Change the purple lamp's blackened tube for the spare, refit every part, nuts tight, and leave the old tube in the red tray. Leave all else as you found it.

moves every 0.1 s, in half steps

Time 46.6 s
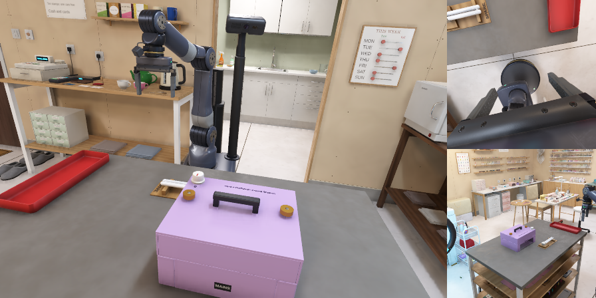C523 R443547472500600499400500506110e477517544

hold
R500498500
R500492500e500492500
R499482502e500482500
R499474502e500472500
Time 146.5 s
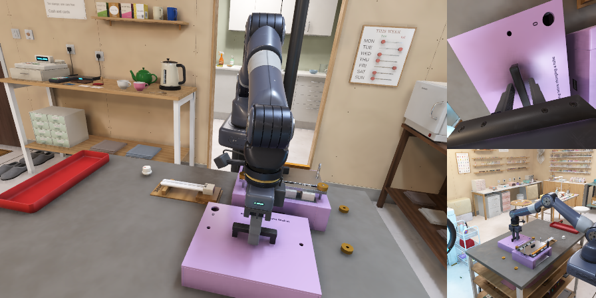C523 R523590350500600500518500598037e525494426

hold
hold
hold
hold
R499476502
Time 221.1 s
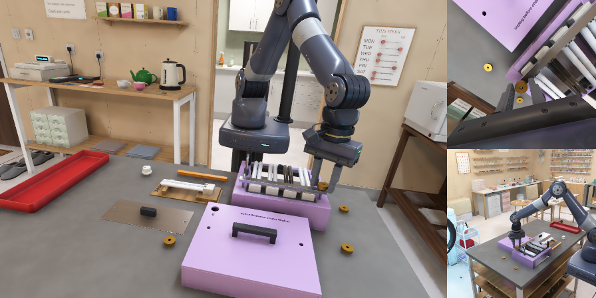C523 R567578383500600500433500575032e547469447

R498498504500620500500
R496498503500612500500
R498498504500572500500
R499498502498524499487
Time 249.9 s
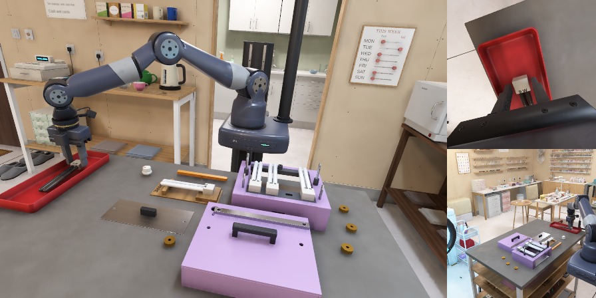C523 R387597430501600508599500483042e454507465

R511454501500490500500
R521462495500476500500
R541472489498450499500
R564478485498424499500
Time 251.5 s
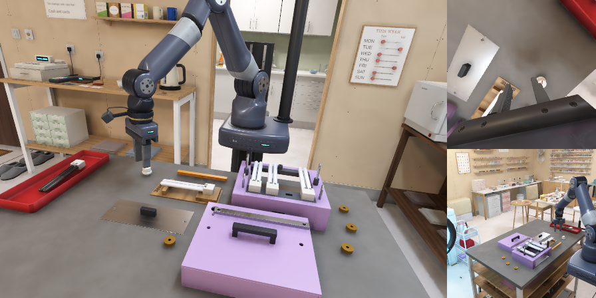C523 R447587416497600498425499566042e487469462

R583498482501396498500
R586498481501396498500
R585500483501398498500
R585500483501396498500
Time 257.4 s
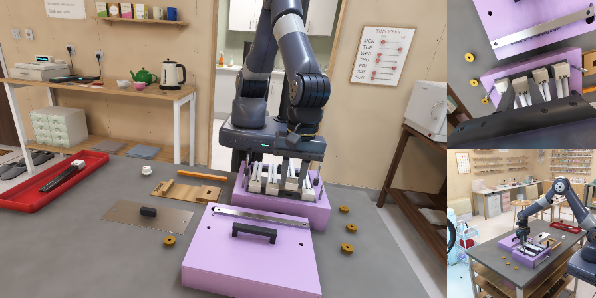C523 R548581386500600500402500518030e538467448

hold
hold
hold
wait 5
R497500501
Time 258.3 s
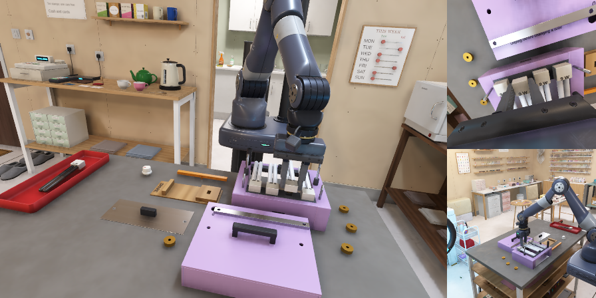C523 R548581386500600500402500517030e538467448

R497502501
R499504502
R499506502
R498508504
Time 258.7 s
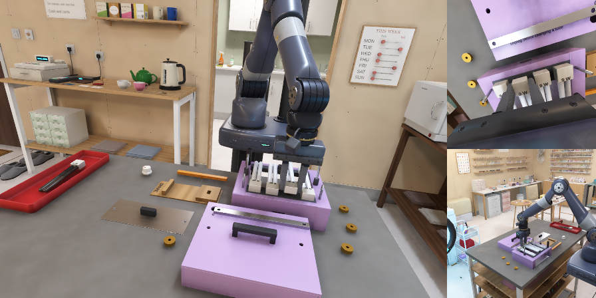C523 R548583386500600500402500517030e538467447

R498510504
R499510502
R499510502
R499510502
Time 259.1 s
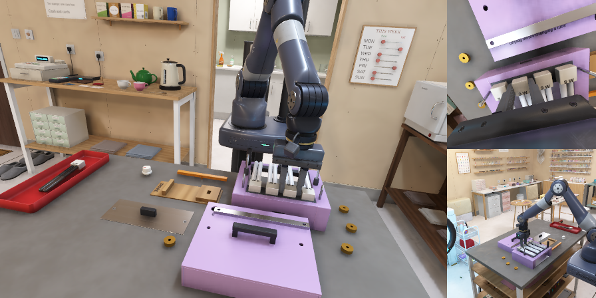C523 R548585386500600500402500517030e538468446

R499508502
R499498502
hold
hold
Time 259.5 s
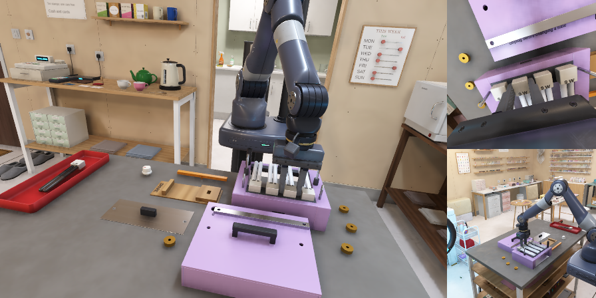C523 R548585386500600500402500517030e538469446

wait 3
R499504502
R499510502
R499516502
R499520502
R499522502
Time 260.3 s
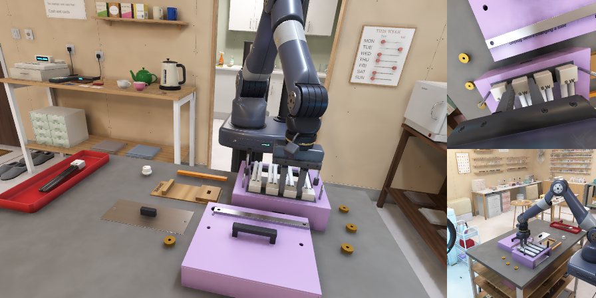C523 R548585386500600500402500517030e538469446

hold
hold
R497514501
R497508501
R497502501
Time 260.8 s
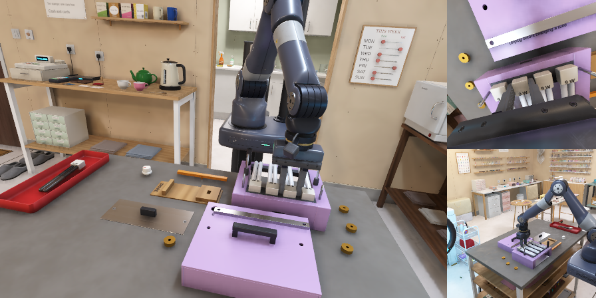C523 R548585386500600500402500517030e538469446

R499496502
hold
hold
hold
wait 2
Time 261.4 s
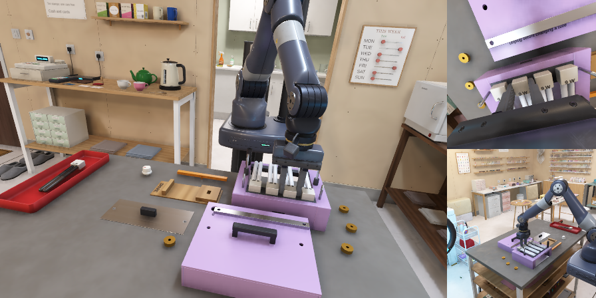C523 R548585386500600500402500517030e538469446

R497494501500500500510
R497494501500500500504
hold
hold
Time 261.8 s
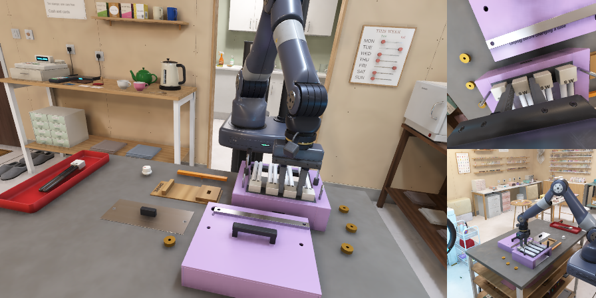C523 R548585386500600500402500518034e538468446

hold
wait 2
R499480502
R499460502500498500504
R495452497500488500500
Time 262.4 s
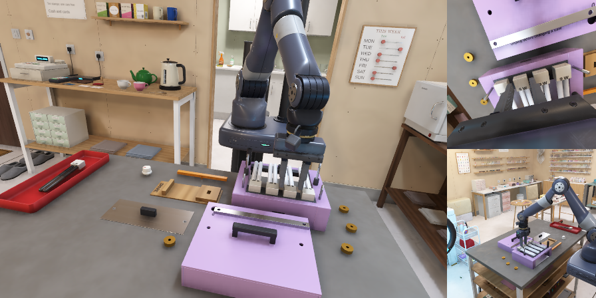C523 R548579386500600500401500516038e538467448

R487456491500474500500
R473464477500448500500
R463472468500422500500
R457482460500408500500
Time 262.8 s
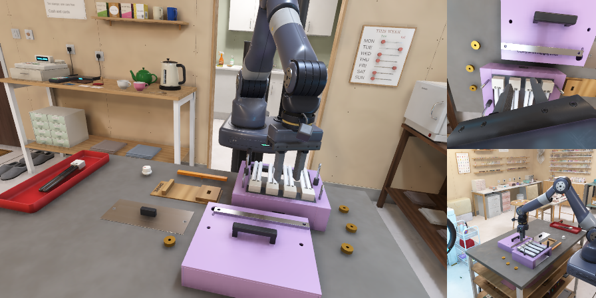C523 R542572380500600500404500472038e535466449

R454488459500402500500
R454490459500400500500
R455492460500402500500
R458492463500410500500
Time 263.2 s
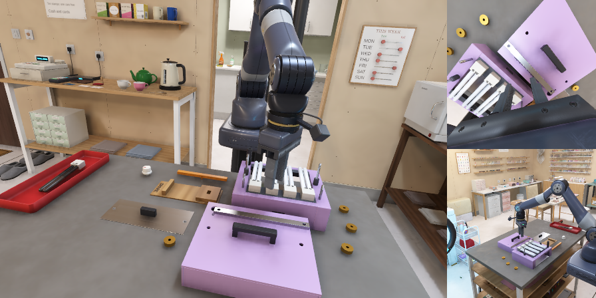C523 R533571370500600500447500415038e531470444

R464492469500422500500
R475490478500444500500
R484490487500464500500
R491492495498482499500
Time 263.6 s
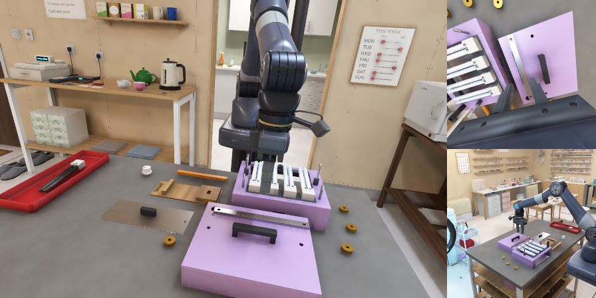C523 R528569366500600501482501402038e528473441

hold
hold
hold
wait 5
R499516502
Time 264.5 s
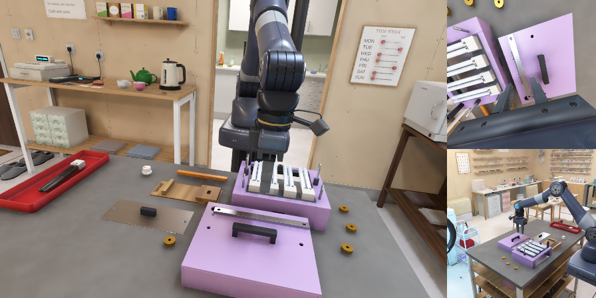C523 R528569366500600500483500402038e528473441

R499536502
R500556504
R500566504
R501566503
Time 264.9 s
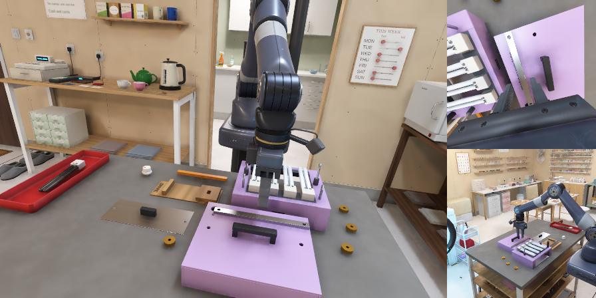C523 R528580366500600500482500402038e528477437

R499562502
R498548504
R498532504
R501514503
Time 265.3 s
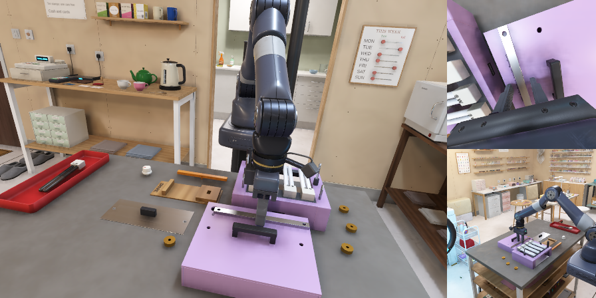C523 R528591366500600500482500402038e528482433

hold
R499498502
R497498501500500500470
hold
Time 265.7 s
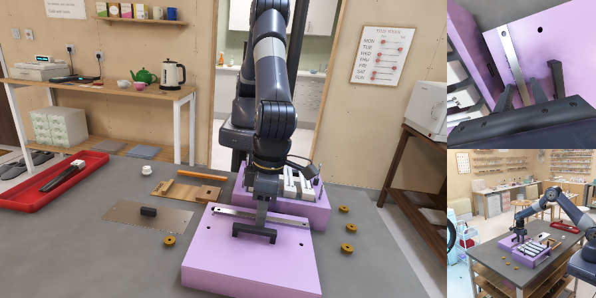C523 R528591366500600500482500402035e528482433

hold
hold
hold
hold
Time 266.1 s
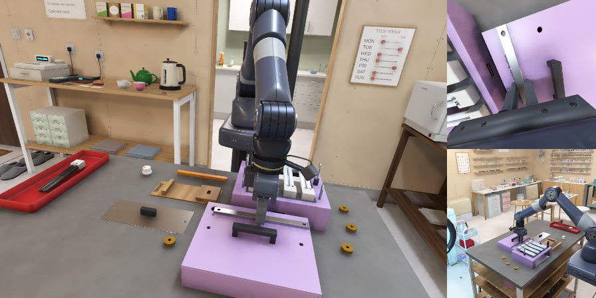C523 R528591366500600500482500402015e528482433

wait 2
R500480504
R502460505
R512442520
R522434536
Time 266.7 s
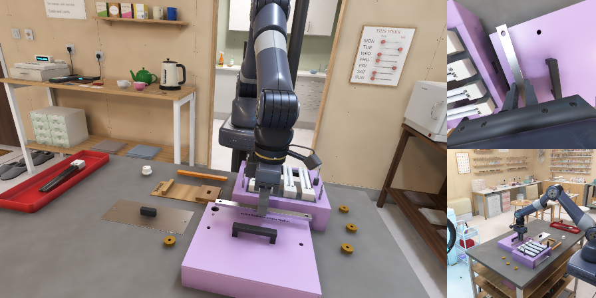C523 R529585367500600500482500402015e528478437

R535432551
R542440559
R544452563
R541466561
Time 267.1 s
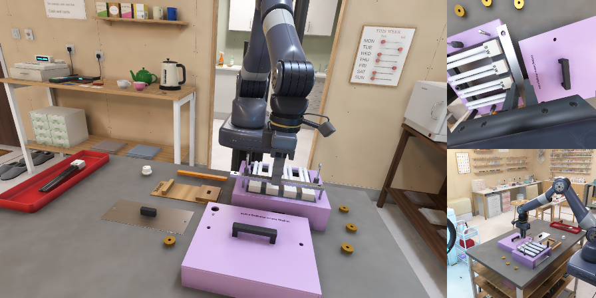C523 R538572379500600500482500402015e532466449

R531488549
R522506536
R511518519
R504522506
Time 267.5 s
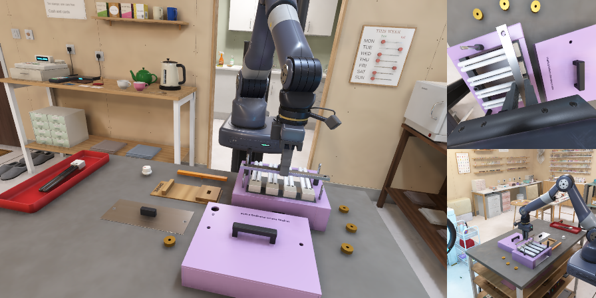C523 R543572387500600500482500402015e535462453

R499516502
hold
hold
hold
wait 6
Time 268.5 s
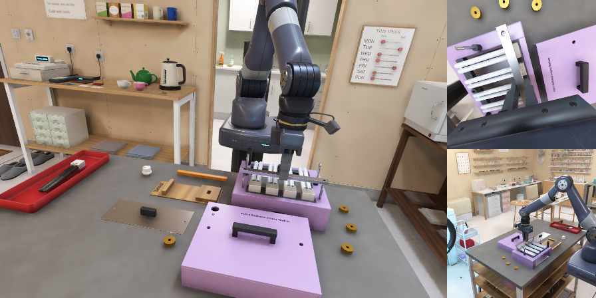C523 R543575387500600500482500402015e535463452

R499500502
R499504502
R499506502
R499508502
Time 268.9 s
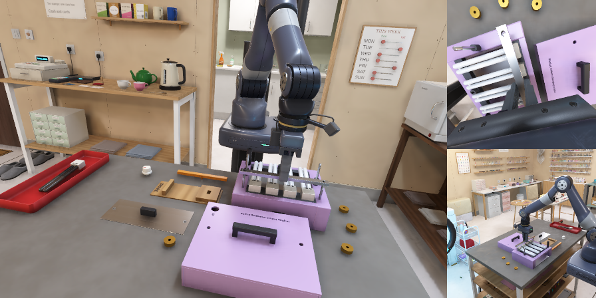C523 R543576387500600500482500402015e535464452

R498510504
R498510504
R499510502
R499508502
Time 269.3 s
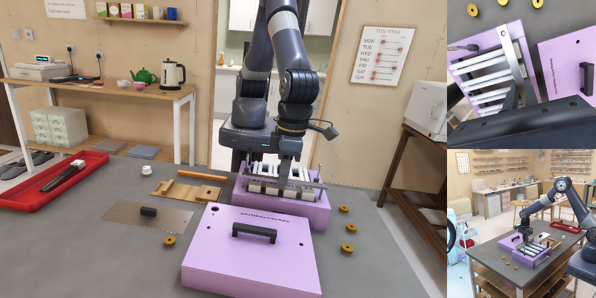C523 R543579387500600500482500402015e535465450

R499506502
R499504502
R499504502
R498506504
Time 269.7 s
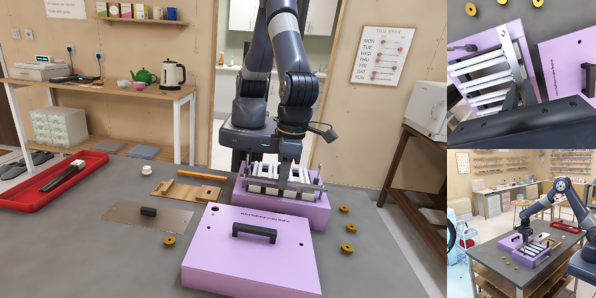C523 R543580387500600500482500402015e535465449

R498508504
R497508501
R497508501
R499506502
R499498502
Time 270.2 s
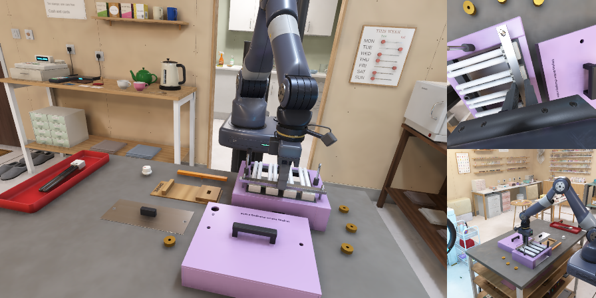C523 R543581387500600500482500402015e535466448

hold
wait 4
R499498502500500500523
hold
hold
